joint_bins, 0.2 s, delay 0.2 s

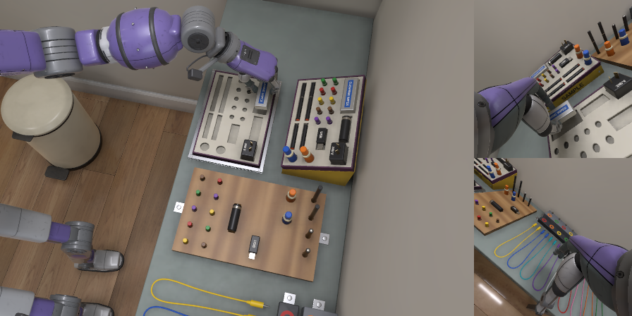R joints 24 33 -12 144 21 -103 33, 361 -192 129, -10 0 -99, 99 0 -10, 96, tips 15 -12 123, 21 106 124, 4 106 125, -13 107 122. L joints 41 34 2 79 44 -53 -23, 584 402 50, 20 4 -98, -97 17 -19, 14, tips 15 -26 124, 15 -66 125, 7 -45 63, -10 -42 56. Torso joints 449. Base. Camera 572 -119 914, -4 37 -93, 100 7 -2

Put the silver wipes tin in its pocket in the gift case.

128 128 128 128 128 128 128 255 128 128 128 128 128 128 128 128 128 128 128 128 128 128 128 128 128 128 128 0 128 128 128 128 128 128 128 128 128 128 128 128 128 128 128 128
